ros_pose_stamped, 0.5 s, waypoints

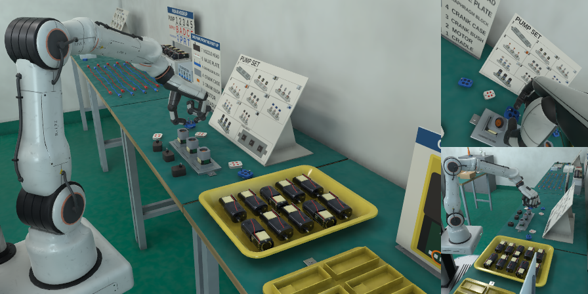R 599 190 87, 0 0 -100, 94 -35 0, 13, tips 25 42 155, 25 88 157, 9 64 90, -15 60 81, -31 59 73. Base. Camera -145 -846 585, 59 69 -42, 76 -65 -2
pose: {position: {x: 0.5992, y: 0.1896, z: 0.0874}, orientation: {x: -0.822, y: -0.569, z: -0.001, w: 0.001}}
gripper: {position: 0.0132}
thumb: {thumb_x: 0.0247, thumb_y: 0.0417, thumb_z: 0.1550}
index: {index_x: 0.0250, index_y: 0.0883, index_z: 0.1570}
middle: {middle_x: 0.0092, middle_y: 0.0640, middle_z: 0.0899}
ring: {ring_x: -0.0147, ring_y: 0.0605, ring_z: 0.0807}
little: {little_x: -0.0311, little_y: 0.0592, little_z: 0.0734}
base: {forward: 0.0000, left: 0.0000, turn_left: 0.000}

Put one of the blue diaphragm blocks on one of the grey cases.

pose: {position: {x: 0.5865, y: 0.2142, z: 0.0773}, orientation: {x: -0.799, y: -0.601, z: -0.003, w: 0.007}}
gripper: {position: 0.0000}
thumb: {thumb_x: 0.0255, thumb_y: 0.0537, thumb_z: 0.1500}
index: {index_x: 0.0268, index_y: 0.0774, index_z: 0.1519}
middle: {middle_x: 0.0091, middle_y: 0.0640, middle_z: 0.0894}
ring: {ring_x: -0.0148, ring_y: 0.0615, ring_z: 0.0787}
little: {little_x: -0.0312, little_y: 0.0592, little_z: 0.0723}
base: {forward: 0.0000, left: -0.0002, turn_left: 0.000}
